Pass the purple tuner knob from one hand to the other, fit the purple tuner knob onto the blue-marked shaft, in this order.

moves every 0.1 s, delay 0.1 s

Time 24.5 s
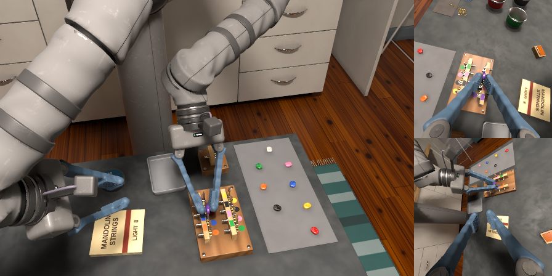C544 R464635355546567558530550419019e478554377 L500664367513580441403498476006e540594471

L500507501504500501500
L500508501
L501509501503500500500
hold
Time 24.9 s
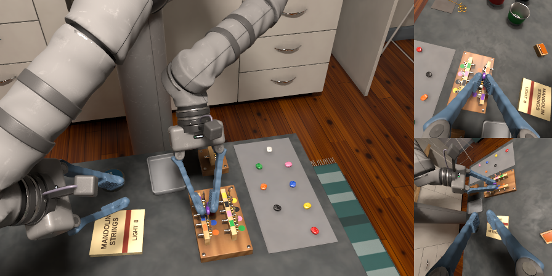C544 R464635355546567558530550419019e478554377 L500665367513581443403498476006e539594470

L501506501
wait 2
L501503501
L501501501
L501500501
hold
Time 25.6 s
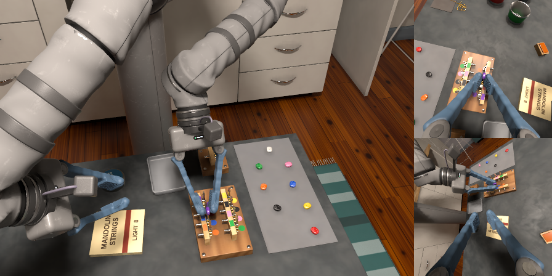C544 R464635355546567558530550419019e478554377 L500665367512582444403498476006e539594470

hold
L500501500
L500502500500500500510
L500502500500500500505
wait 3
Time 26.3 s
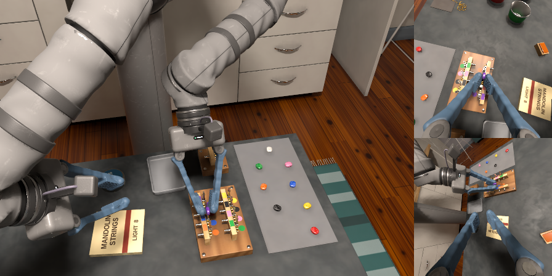C544 R464635355546567558530550419019e478554377 L500665367513582444403498476014e539594470

hold
R500500500
L500500499
L499497499
L499491500
L499484501
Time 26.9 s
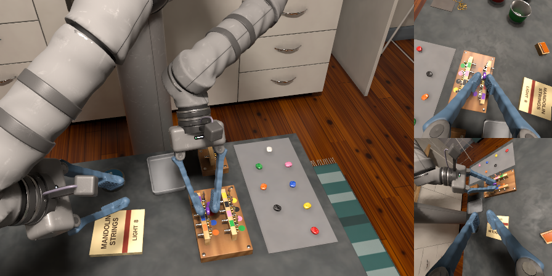C544 R464635355546567558530550419019e478554377 L500665367512582444403498476011e539593470

L499474504
L499466507500500500519
L498456513
L497450518
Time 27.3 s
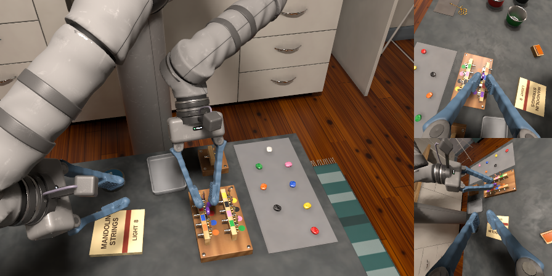C544 R464635355546567558530550419019e478554377 L499657368512582444403498476011e542587470

L497453520
L497460519
L498474514
hold
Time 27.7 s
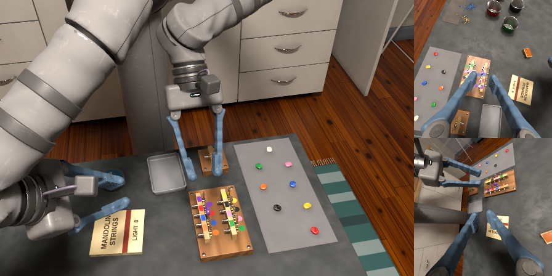C544 R464635355546567558530550419019e478554377 L498643374512582444403498476030e547578472

hold
L500499501
hold
hold
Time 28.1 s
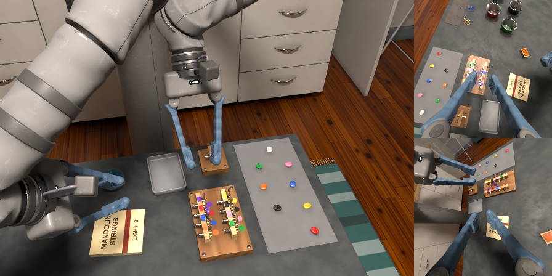C544 R464635355546567558530550419019e478554377 L498640376512582444403498476030e547577473

hold
hold
hold
hold
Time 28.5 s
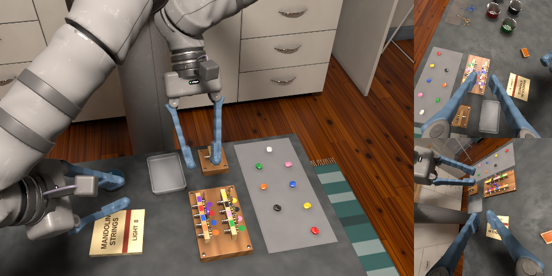C544 R464635355546567558530550419019e478554377 L498640376512582444403498476030e547577473

hold
hold
hold
hold
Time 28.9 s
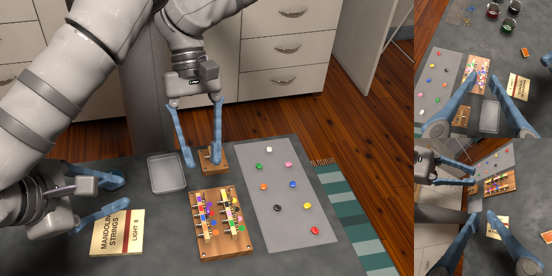C544 R464635355546567558530550419019e478554377 L498640376512582444403498476030e547577473

done
